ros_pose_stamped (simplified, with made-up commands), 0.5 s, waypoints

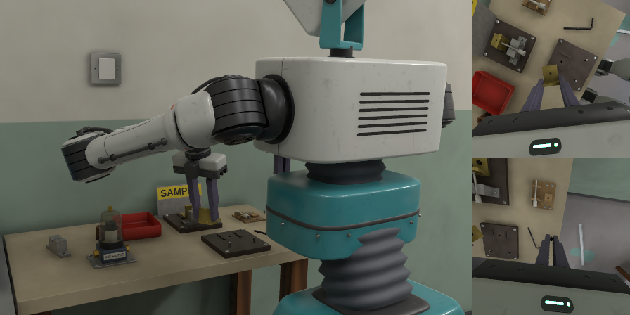R 469 -174 910, 0 0 -100, -6 -100 0, 9. L 438 84 883, 12 -21 -97, -86 -52 0, 39. Base. Camera -609 636 1249, 84 -51 -18, -52 -86 2
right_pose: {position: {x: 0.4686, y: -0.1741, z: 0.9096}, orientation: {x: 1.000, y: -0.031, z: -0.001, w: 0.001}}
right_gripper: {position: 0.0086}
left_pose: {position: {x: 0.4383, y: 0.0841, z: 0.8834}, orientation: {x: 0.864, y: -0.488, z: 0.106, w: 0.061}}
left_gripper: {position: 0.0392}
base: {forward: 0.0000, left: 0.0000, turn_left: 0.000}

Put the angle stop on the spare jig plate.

right_pose: {position: {x: 0.4685, y: -0.1741, z: 0.9096}, orientation: {x: 1.000, y: -0.031, z: -0.001, w: 0.001}}
right_gripper: {position: 0.0002}
left_pose: {position: {x: 0.4229, y: 0.0490, z: 0.8797}, orientation: {x: 0.952, y: -0.283, z: 0.116, w: 0.034}}
left_gripper: {position: 0.0293}
base: {forward: 0.0001, left: -0.0001, turn_left: 0.000}
